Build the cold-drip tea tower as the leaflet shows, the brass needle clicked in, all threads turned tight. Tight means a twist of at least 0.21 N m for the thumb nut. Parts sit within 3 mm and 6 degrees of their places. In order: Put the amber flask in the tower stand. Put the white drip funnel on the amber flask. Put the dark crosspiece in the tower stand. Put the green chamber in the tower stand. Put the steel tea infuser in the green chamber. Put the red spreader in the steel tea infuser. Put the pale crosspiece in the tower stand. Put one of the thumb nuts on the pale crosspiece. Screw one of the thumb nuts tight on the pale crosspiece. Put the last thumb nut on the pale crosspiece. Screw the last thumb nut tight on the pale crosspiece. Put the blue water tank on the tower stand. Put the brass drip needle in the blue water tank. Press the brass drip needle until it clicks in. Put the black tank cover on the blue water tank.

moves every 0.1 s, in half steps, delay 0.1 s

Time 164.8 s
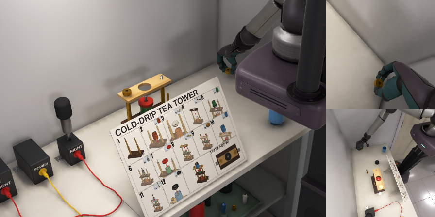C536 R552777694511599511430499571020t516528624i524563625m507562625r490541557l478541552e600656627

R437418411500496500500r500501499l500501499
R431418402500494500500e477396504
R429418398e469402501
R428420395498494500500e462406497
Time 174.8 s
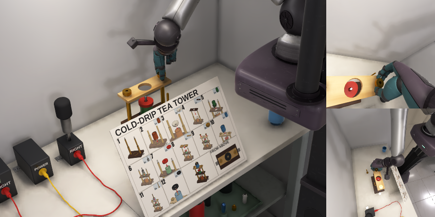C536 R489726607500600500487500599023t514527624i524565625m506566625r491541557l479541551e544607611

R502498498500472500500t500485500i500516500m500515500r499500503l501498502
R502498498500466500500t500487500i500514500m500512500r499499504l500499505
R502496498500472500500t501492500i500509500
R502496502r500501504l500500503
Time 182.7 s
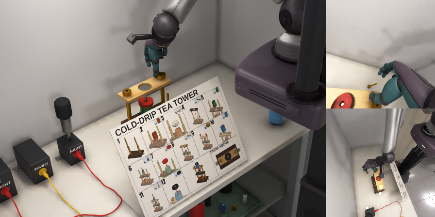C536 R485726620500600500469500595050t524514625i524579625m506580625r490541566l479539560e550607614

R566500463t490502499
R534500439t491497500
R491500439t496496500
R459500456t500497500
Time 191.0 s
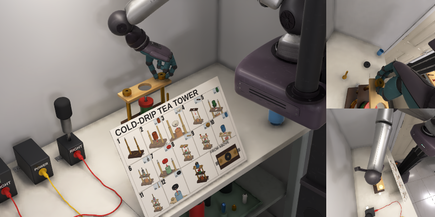C536 R489727608500600500599500515016t510531624i526559625m506565626r490543556l478542551e534627613

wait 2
Rt516527489m499483492
R504498499500504502500t509513497i497493498m500491497
R505500495500506502500t500499500i500501500m501500500
Rt500498500i500503500m500502500
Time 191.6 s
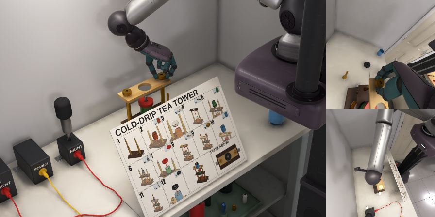C536 R489727608500600500599500515017t510530624i526559625m506565626r490543556l478542551e534627613

Rt501496500i500505500m500504500
Rt503489500i500512500m500511500r500498502l500499502
Rt504477500i499525499m500521500r500499503l500499503
R502498500t504475500i499530499m500523499r500498507l501497504
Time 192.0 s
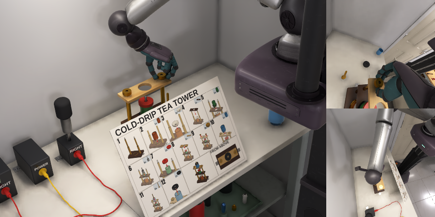C536 R489727607500600500599500513034t511523624i527569625m506573626r490542557l478541552e534627613

Ri497519500m500515499l501498505
Rt502492500l500500503
Rr500500502l500500503
Rr500500502
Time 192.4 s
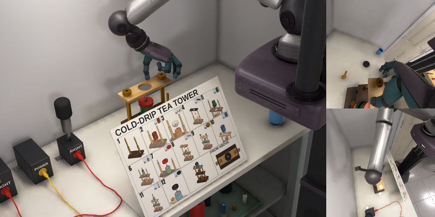C536 R489727607500600500599500513077t515501624i524593625m506592625r490540563l478539557e534627613

Ri500499500r500500502l501499502
Rr500500502
Rl500500501
R502488500r500500501
R502472500
R510458500
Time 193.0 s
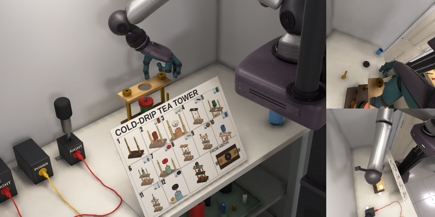C536 R489725607500600500599500513076t515501624i524592625m506592625r490540566l478539559e534626613

R520454502504502501500
R540460503508502501500
R562466505512504502500
R590476508514504503500
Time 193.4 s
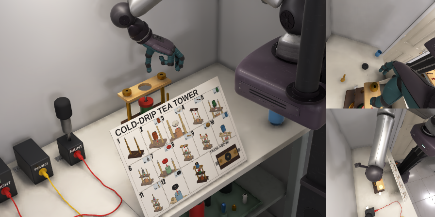C536 R494719608499600503599500512076t515501624i524592625m506592625r490540566l478539559e539619614

R614486511518506503500
R632500512522508504500
R642514512524508502500
R646526511524508502500e568470515
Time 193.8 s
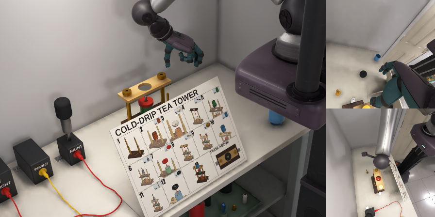C536 R512718610497599515600501509076t515501624i524592625m506592625r490540566l478539559e550611616

R647536509524510500500
R645544506524510500500
R641554506524510500500
R638562501526510501500
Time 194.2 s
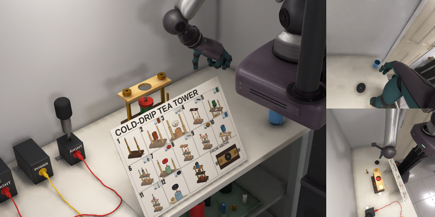C536 R535725612498596528600501504076t515501624i524592625m506592625r490540566l478539559e558609618

R633572498526510501500
R629578495527510499500e503562527
R627582495527510499500
R625586492527510499500
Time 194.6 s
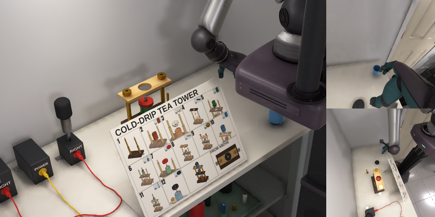C536 R555737613500591542600501498076t515501624i524592625m506592625r490540566l478539559e559617622

R623588492527510499500
R621590492525510498500
R617590493525510498500
R608590497525508498500e511624516
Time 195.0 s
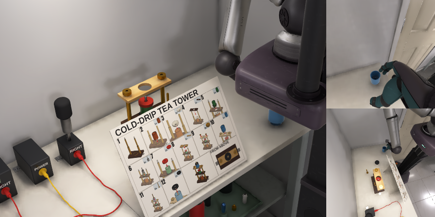C536 R574751613503584554600501493076t515501624i524592625m506592625r490540566l478539559e559634626

R596586499523506498500
R575576503517506497500
R552566507513504498500
R531548508
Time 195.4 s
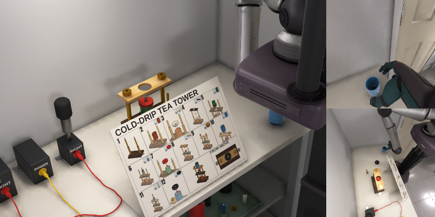C536 R588763614506578563599500490076t515501624i524592625m506592625r490540566l478539559e560651627

R515528505
hold
R502504500
hold
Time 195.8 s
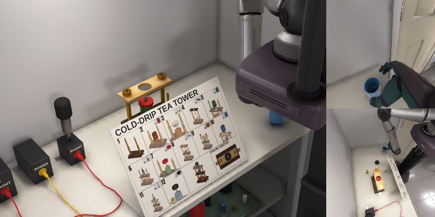C536 R589767615506577564599500490076t515501624i524592625m506592625r490540566l478539559e561654627

hold
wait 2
Rt500499500i499503500m499493499
Rt500494500i496507500m498477490
Rt500490500i493511499m499457470
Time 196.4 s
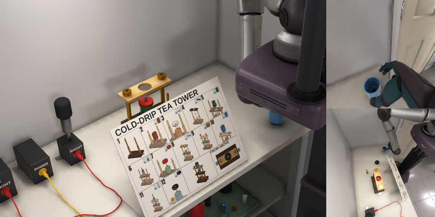C536 R589767615506577564599500490075t515499624i523596625m505583623r490540566l478539559e561655627

Rt500489499i493510498m501461455
Rm501479463
Rm501493479
Ri499501500m500499492
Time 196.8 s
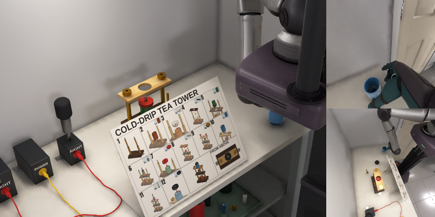C536 R589767615506577564599500490072t515489623i516605624m506545578r490540566l478539559e561655627

Rm500499497
hold
R502502500t500506501i500488502
R503510507t500511501
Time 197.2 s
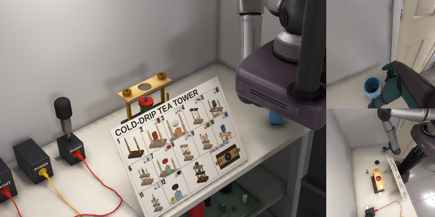C536 R589767615506577564599500490069t515490624i515603625m506544575r490540566l478539559e561655627

R503522517t500514501i500487501
R503532527t500505501i500497501m500500499
R504538533t500504500i500496500m501500497r500500498l501501498
R504536531t500501500i500499500m501500500r500500501l501500500
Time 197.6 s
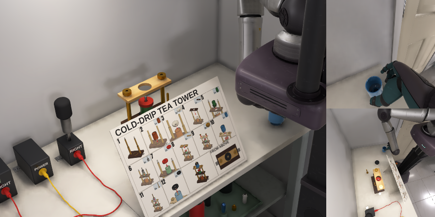C536 R590771618506577564599500490053t515500625i515592626m506544573r490540565l478539559e562657626

R506530523t500505500i500496500m500500499r500500499l501500499
R503518515m500500498r500501498l500500498
R503510507t500501500i500499500m500500501r500500501l500500501
Rt500502500i500498500m500500499r500500499l500501500
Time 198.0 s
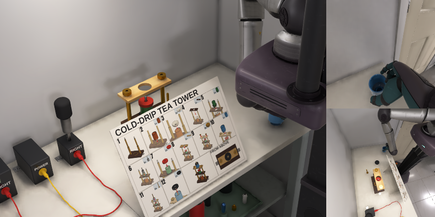C536 R590775622506577564599500490047t515504625i515589626m506544572r490541564l479539558e562659626

Rt500500499i500501500m500500502r500500502l500500502
Rt500503500i500499500m500500499r500500499l500500499
Rt500501500m500500501r500500501l500500501
Rt500498500i500501499m500500501r500500501l500500501
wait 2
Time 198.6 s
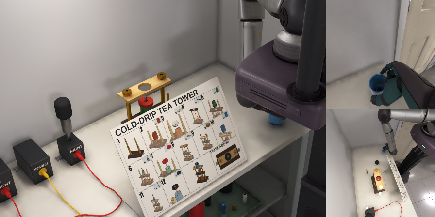C536 R590776622506577564599500490047t515504625i515589625m506544574r490540566l478539560e562659626

Rt499500500i500499500
Rt500511500i500488500
hold
Rt500510500i499495500
Rt500499500i500499500
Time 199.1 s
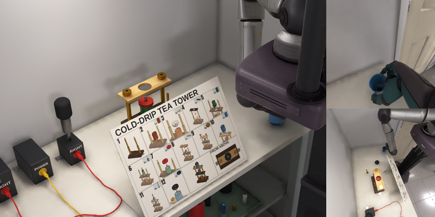C536 R590776622506577564599500490036t515512625i515582625m506544574r490540566l478539560e562659626

Rt500505500i500492500m500500499r500500499l501500499
Rt501511499i502484498m500500497r500500497l501500497
Rt501517498i502482497
Rm500500497r500500497
Rt501519497i501483497m500500497r500500497l501500498
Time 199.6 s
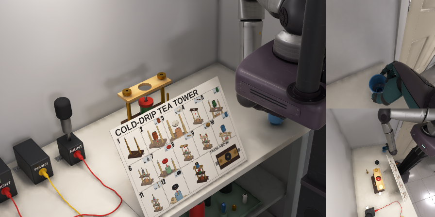C536 R590776622506577564599500490035t515511625i516578625m506544571r490540563l479539557e562659626

Rm500500497l501500498
Rm500500497r500500497l500500498
Rm500500497r500500497l500500498
hold
Rm500500497r500501497l500501498
hold
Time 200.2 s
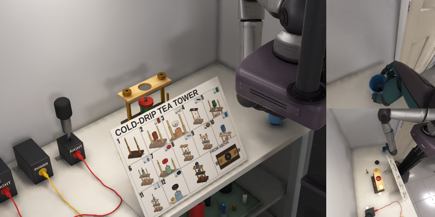C536 R590776622506577564599500490034t515512624i515578625m506544565r491541558l479540553e562659626

R500488498
R500472498m500501498r499501499l500501499
R494452499500498500500
R486436497500494500500
R468424496500486500500r500501499l500501499
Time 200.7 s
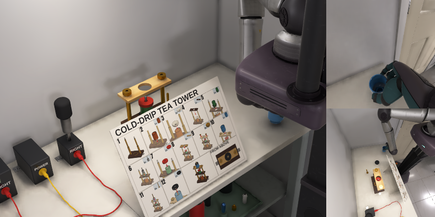C536 R590771622506577564600500490035t515512624i515578625m506545563r490542557l478541552e562654627

R448416495500476500500e470430497
R426412495500468500500
R410408494500460500500
R398408493500456500500
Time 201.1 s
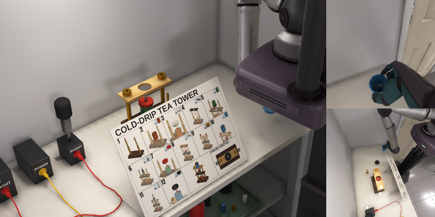C536 R581758621498577564600500503035t515512624i515578625m506545563r490542556l478542551e556642626

R392408492500452500500
R390408492500450500500
R390410492500450498500
R388410490500450498500
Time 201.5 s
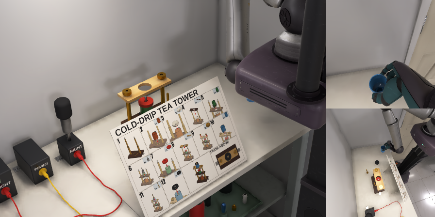C536 R563744620482578560596500528035t515512624i515578625m506545563r490542556l478542551e546628620

R388412490498450498500
R386414487498450500500
R386416487500450500500
R387418483500448500500
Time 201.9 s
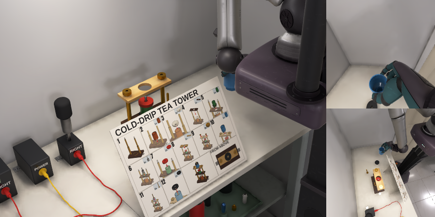C536 R545730618467578553585500553035t515512624i515578625m506545563r490542556l478542551e541612612

R388420481500448500500e500406443
R390422480500448500500
R392426478500450500500
R394428477500448500500
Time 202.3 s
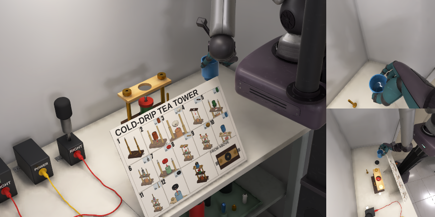C536 R526718615454579542567500574035t515512624i515578625m506545563r490542556l478542551e541597603

R397432473500448500500
R401436472502448500500
R406442469502448502500
R410452467502450502500
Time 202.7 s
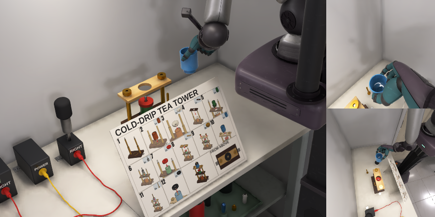C536 R509707611445579527544499590035t515512624i515578625m506545563r490542556l478542551e544586594

R413464466500450502500
R413476464500450502500
R411488463499450504500
R415500464499452504500
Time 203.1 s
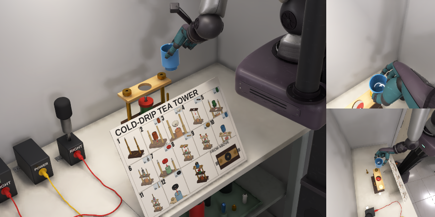C536 R494702605439578511518500598035t515512624i515578625m506545563r490542556l478542551e546582590

R419510467499454504500e492522521
R430518469500460502500e489530526
R443524475500466502500e486534530
R461528481500476502500
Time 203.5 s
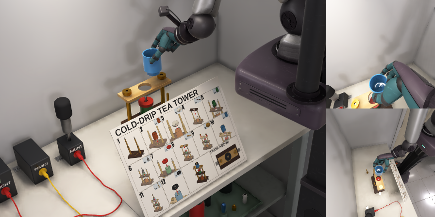C536 R481704599437577496493500600035t515512624i515578625m506545563r490542556l478542551e544586594

R477532490
R489532494500492502500
R496526497
R500516498
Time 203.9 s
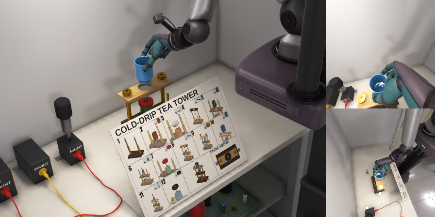C536 R477709597437577490485500599035t515512624i515578625m506545563r490542556l478542551e541591597

R502508498
hold
hold
R504500501
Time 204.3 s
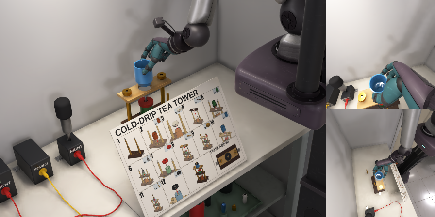C536 R476711597437577490484500599035t515512624i515578625m506545563r490542556l478542551e540592598

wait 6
R504498501
hold
hold
hold
hold
R502504500498500500500
R504508501
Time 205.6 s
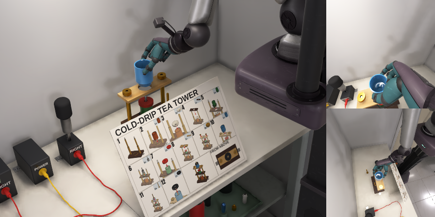C536 R477711597437577490484500599035t515512624i515578625m506545563r490542556l478542551e541592598

R504512501
R504514499t500518498r500501500
R502514498
R502514498
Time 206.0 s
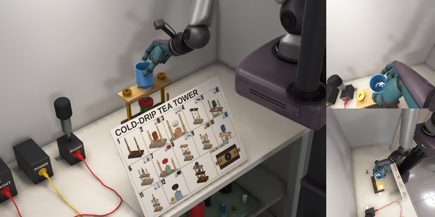C536 R477713597437577489485501599035t514512624i515578625m506545563r490543556l478542551e540595600

R502514498
R502514498
R502512498
R502514500
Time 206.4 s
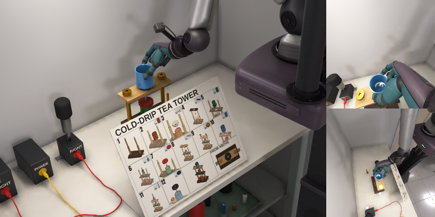C536 R477715597437577489485501599035t514512624i515578625m506545563r490543556l478542551e538597601

R504514501
R504512501
R504508501
hold
